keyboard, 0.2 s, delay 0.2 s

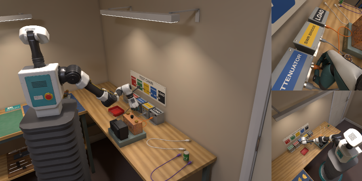R -48 955 1696, 10 89 44, 40 37 -84, 1, tips 16 35 105, 18 59 108, 7 44 67, -10 41 60, -22 41 53. Base. Camera 997, -3 41 91, 100 6 0

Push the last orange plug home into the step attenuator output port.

> z11 ring 0 0 2
